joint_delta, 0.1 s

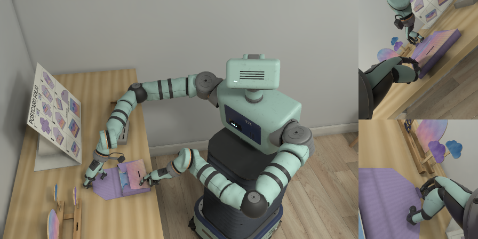R joints 81 61 -62 79 81 -69 59, 696 -271 804, -3 0 -100, 100 2 -3, 29, tips 13 11 91, 13 67 92, 5 37 62. L joints 92 31 -74 105 58 -80 93, 536 -96 817, 16 -10 -98, -83 52 -19, 0, tips 27 -65 79, 24 -94 101, 4 -34 54. Torso joints 128. Base. Camera 1043 555 1911, -52 -54 -67, -73 68 3

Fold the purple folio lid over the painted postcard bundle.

R489499520460566533339499t499500500i500500500m500500500 L501497498493508499496500t501499499i500503501m500501500 B500500500
